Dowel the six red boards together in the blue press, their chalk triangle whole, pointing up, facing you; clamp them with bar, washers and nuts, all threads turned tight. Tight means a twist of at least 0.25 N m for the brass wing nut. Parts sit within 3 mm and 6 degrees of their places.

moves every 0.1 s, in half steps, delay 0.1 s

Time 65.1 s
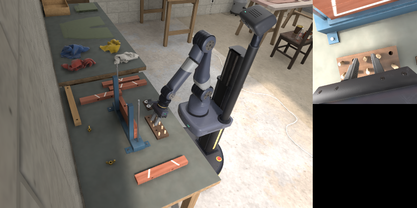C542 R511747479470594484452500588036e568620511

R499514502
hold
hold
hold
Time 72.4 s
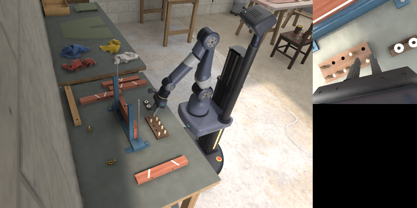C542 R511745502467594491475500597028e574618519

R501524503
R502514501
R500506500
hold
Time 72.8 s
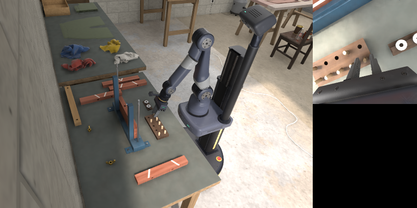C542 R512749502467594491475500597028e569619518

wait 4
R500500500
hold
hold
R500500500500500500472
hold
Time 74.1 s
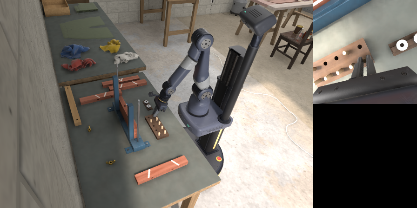C542 R511750502467594491475500597011e569619518

R500488500
R502476501
R497464501
R478450497
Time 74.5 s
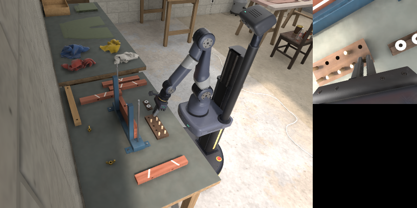C542 R511746502467594491475500597011e575618519

R454442494
R428436489501502498500
R409430486502504501500
R397428485
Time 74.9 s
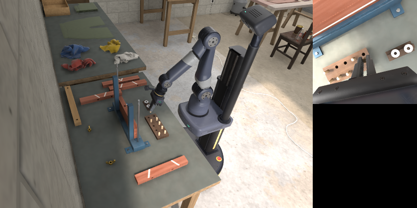C542 R500733500467594492476500597011e576617520

R396430484499502502500
R392434482499502502500
R396444484
R407462485
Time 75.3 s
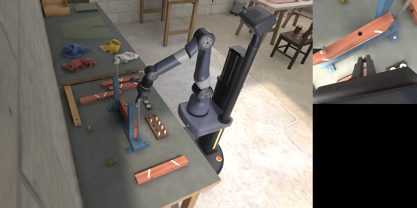C542 R477718496466594492478500597011e566619518

R427484488500502500500
R461502494
R487510498
R500508500
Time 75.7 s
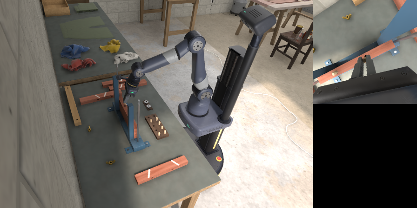C542 R464716494467594493478500598011e558622516

R502504501
hold
hold
hold
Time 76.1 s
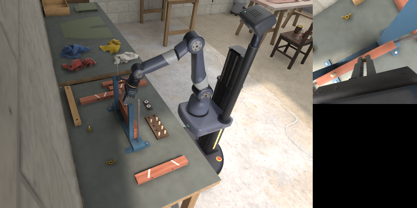C542 R464717494466594493478500598011e558622516

R502502501
R500504500
R500508500
R500510500
R502512501
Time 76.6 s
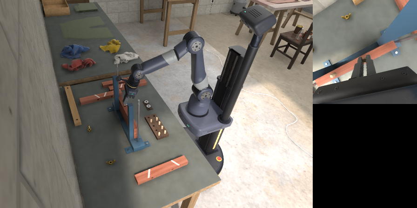C542 R464718494466594493478500598011e557623515

R502510501
R502510501
R500510500
R500512500
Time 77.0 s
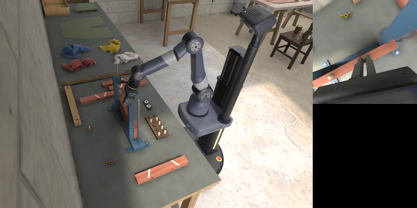C542 R464721494466594493478500598011e556623515

R502510501
R500510500
R500508500
hold
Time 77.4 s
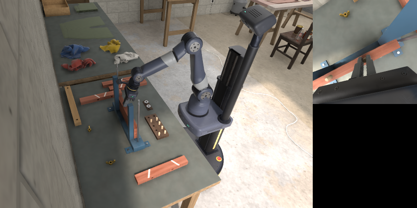C542 R464723494467594493478500598011e555623515

hold
R502500501500500500540
R502500501500500500540
R500500500500500500540
R500500500498500499540
R500500500498500499540
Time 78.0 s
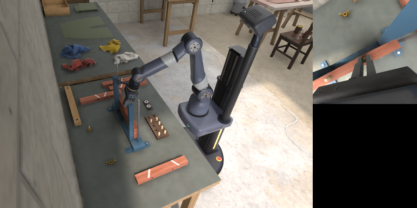C542 R464724494467594492478500598018e555623515

R501498503500500500540
R502492501500500500533
R502482501
R500464500
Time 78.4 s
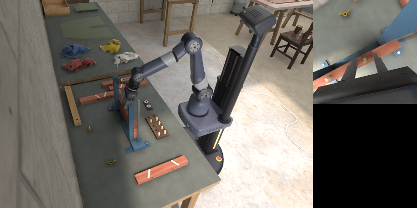C542 R464722494467594492479500598054e555623515

R506452494
R532464466502496497500
R559484436503492492500
R576500416503490488500
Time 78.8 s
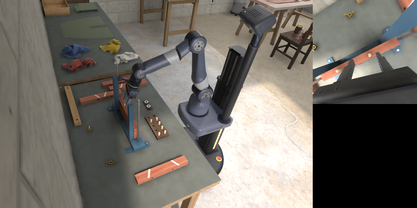C542 R470715486470595493476500597060e561621514

R585508407503490488500
R586518406503490488500
R584522404502490487500
R582528403503492485500
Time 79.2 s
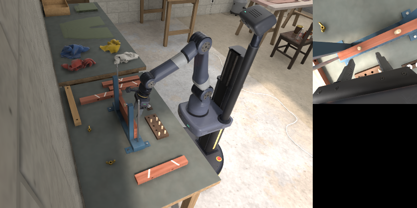C542 R489718466479598493469500595060e566620509

R579530401503492485500
R570532397502492487500
R561532392502492489500
R556536389502492489500
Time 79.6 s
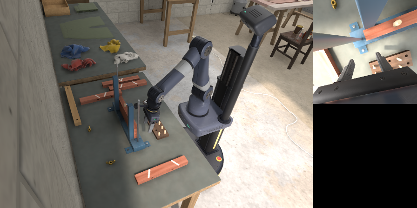C542 R504725443488599495463500593060e564623498

R552536388502494489500
R550538387502494489500
R548540390502494489500
R547540395501496491500
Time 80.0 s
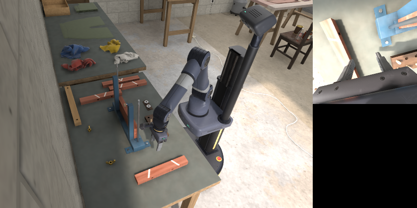C542 R516733419496600498459500591060e560632481

R542540406502496494500
R531544427502496494500
R518542457
R508532481499500497500
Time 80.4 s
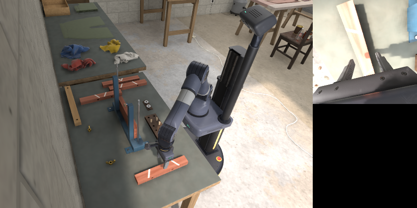C542 R523743403500600500457500590060e559641468

R502520497
hold
R501502503
hold
